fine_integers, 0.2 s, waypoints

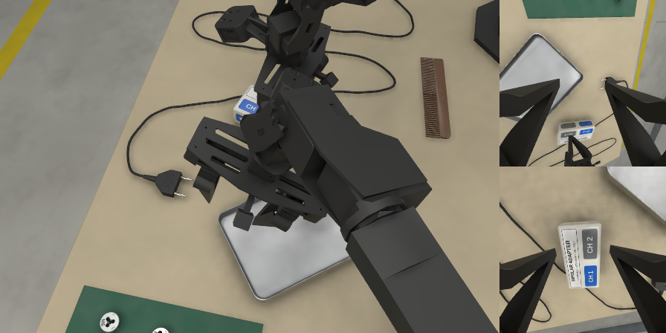R 440 -129 70, 1 -1 -100, 21 98 -1, 66. L 454 83 136, 31 2 -95, 95 -6 31, 56. Camera 364 293 611, 16 -48 -86, -95 -30 -2
43978,-12936,7011,3290,31166,-153,6600,45449,8265,13634,21216,19988,3566,5600

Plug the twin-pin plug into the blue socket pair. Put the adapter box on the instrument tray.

44072,-12854,6463,3290,31166,-153,6600,51158,5696,9571,26898,10967,6495,5630
